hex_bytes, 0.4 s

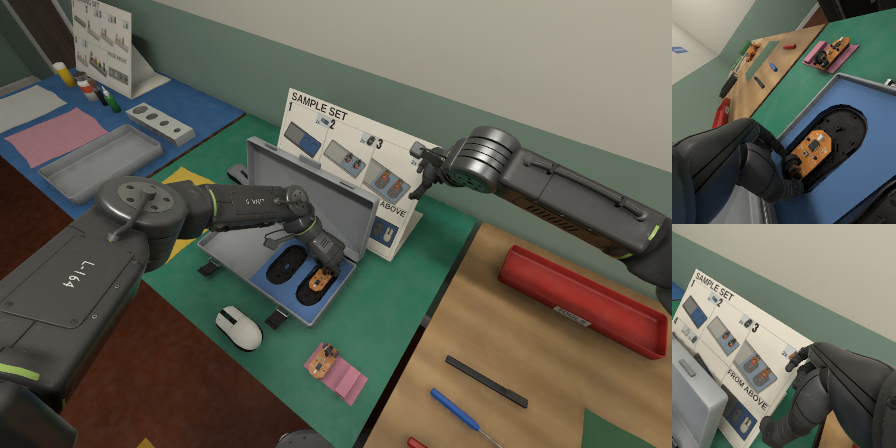R 157 433 438, -36 93 13, 35 0 94, 42, tips 13 2 100, 13 77 100, 5 37 62, -8 34 55, -18 33 50. L -19 654 370, 5 99 10, -81 -1 58, 20, tips 13 -16 105, 13 -59 105, 6 -38 53, -9 -36 47, -18 -35 42. Base. Head 0 52. Camera 682, 0 79 61, 100 0 0

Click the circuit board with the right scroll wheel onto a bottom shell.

8018018018008008007A1800800800800800800800800800800800800800800800800800800800800800F0A800800800800800800800800800800800800800800800800800800800800
